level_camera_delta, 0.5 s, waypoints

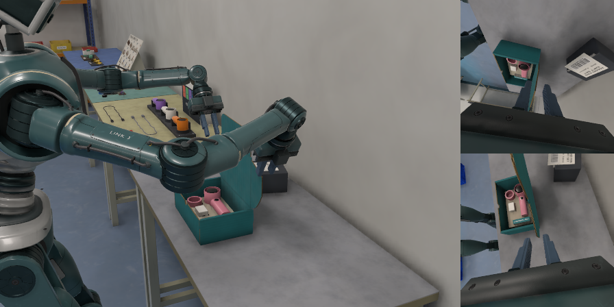R 88 476 1098, -20 85 48, 92 0 38, 24. L -64 497 1467, 23 79 -57, 93 0 38, 24. Base. Camera 706, 0 36 93, 100 1 0

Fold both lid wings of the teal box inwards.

R497518510500500500494 L506510489501500499495
